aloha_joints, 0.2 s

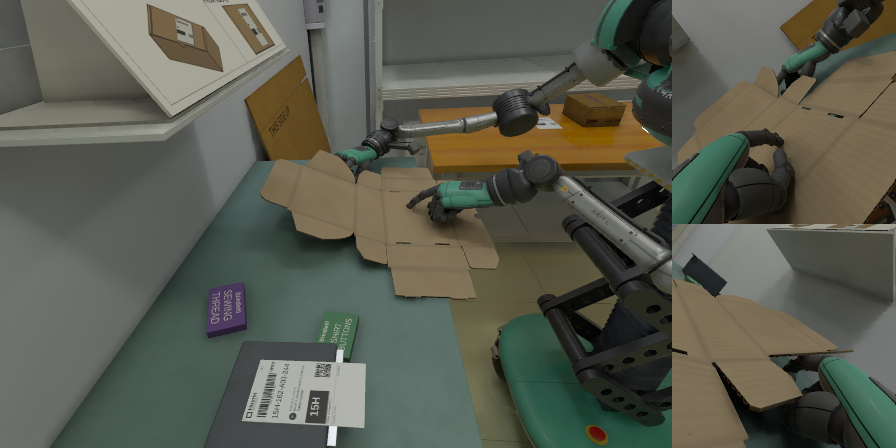R joints 47 26 -27 61 105 -44 -76, 685 -142 788, 40 47 -79, 49 62 61, 0, tips 33 78 95, 28 109 121, 5 40 64, -10 37 58, -22 37 54. L joints 23 27 -48 122 -7 -61 43, 477 0 784, 33 -14 -93, -88 30 -36, 0, tips 33 -77 96, 29 -115 119, 5 -40 64, -10 -37 59, -22 -38 55. Torso joints 195. Base. Camera 604 647 1201, 11 -84 -54, -99 -9 -7
[0.410, 0.471, -0.833, 2.133, -0.115, -1.070, 0.743, 0.00, 0.033, -0.077, 0.096, 0.029, -0.115, 0.119, 0.005, -0.040, 0.064, -0.010, -0.037, 0.059, -0.022, -0.038, 0.055, 0.824, 0.458, -0.474, 1.071, 1.838, -0.765, -1.330, 0.00, 0.033, 0.078, 0.095, 0.028, 0.109, 0.121, 0.005, 0.040, 0.064, -0.010, 0.037, 0.058, -0.022, 0.037, 0.054, 0.195, 0.000, 0.000, 0.000]

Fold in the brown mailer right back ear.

[0.432, 0.454, -0.847, 2.083, -0.073, -1.111, 0.715, 0.00, 0.033, -0.070, 0.102, 0.028, -0.095, 0.125, 0.005, -0.040, 0.064, -0.010, -0.037, 0.059, -0.022, -0.038, 0.055, 0.833, 0.457, -0.480, 1.065, 1.833, -0.764, -1.321, 0.00, 0.033, 0.078, 0.094, 0.029, 0.110, 0.121, 0.005, 0.041, 0.065, -0.010, 0.037, 0.058, -0.022, 0.037, 0.055, 0.194, 0.000, 0.000, 0.000]
